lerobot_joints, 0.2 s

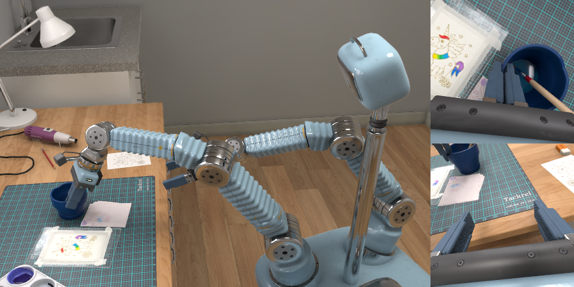R joints -87 51 -27 80 63 8 128, 326 463 64, 37 85 -39, 92 -40 1, 94. L joints 67 10 17 61 -35 69 -140, 292 766 70, 0 50 -87, 100 0 0, 6. Torso joints 234. Camera -893 825 902, 80 -34 -50, -39 -92 0
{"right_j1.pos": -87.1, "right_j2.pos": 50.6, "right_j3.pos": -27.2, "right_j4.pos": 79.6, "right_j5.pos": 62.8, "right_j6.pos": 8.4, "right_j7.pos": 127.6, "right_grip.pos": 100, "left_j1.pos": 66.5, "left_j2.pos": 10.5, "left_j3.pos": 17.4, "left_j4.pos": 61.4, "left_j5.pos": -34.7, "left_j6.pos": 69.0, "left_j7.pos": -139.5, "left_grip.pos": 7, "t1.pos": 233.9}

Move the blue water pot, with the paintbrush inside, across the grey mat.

{"right_j1.pos": -87.1, "right_j2.pos": 50.6, "right_j3.pos": -27.3, "right_j4.pos": 79.6, "right_j5.pos": 62.8, "right_j6.pos": 8.4, "right_j7.pos": 127.7, "right_grip.pos": 100, "left_j1.pos": 66.5, "left_j2.pos": 10.6, "left_j3.pos": 17.4, "left_j4.pos": 61.4, "left_j5.pos": -34.8, "left_j6.pos": 69.0, "left_j7.pos": -139.4, "left_grip.pos": 28, "t1.pos": 233.9}
